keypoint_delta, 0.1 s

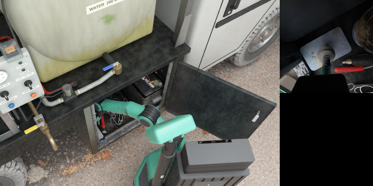R -203 1558 806, -22 97 -5, -20 1 98, 0. Camera 1620, 5 82 57, 100 -6 0

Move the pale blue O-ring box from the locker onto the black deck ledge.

R491522500509503506509502506
